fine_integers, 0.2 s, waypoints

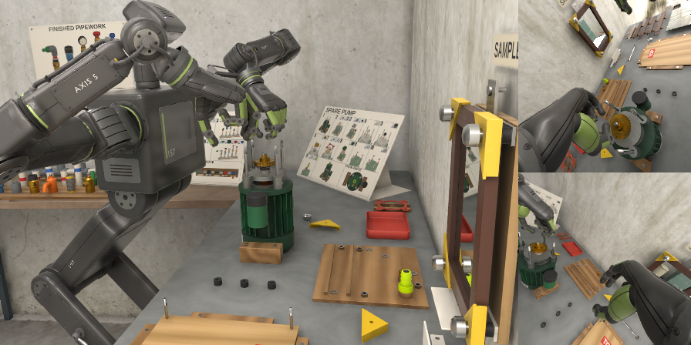R 373 -283 344, 1 25 -97, 81 56 15, 43, tips 15 18 124, 24 75 125, 6 76 126, -10 40 66, -22 40 60. L 332 8 279, 2 -1 -100, -85 52 -2, 7, tips 18 -31 107, 18 -63 108, 6 -43 75, -10 -40 66, -21 -39 60. Base. Camera 723 -1034 487, -36 90 -25, 93 36 -5
37323,-28328,34433,-13831,-26767,-3513,4255,1504,1812,12426,2379,7544,12537,591,7590,12559,-986,3999,6592,-2183,3954,5960,33232,805,27857,-15345,27277,-301,694,1766,-3101,10650,1772,-6284,10789,630,-4306,7468,-1017,-4024,6627,-2143,-3929,5970,0,0,0

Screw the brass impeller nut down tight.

37392,-28263,34444,-13994,-26736,-3469,4239,1432,1769,12421,2381,7531,12535,589,7593,12555,-990,4087,6584,-2170,3956,5968,33191,797,25645,-15505,27174,-267,639,1727,-3137,10680,1768,-6310,10825,626,-4307,7479,-1021,-4026,6626,-2153,-3935,5969,-11,29,-1
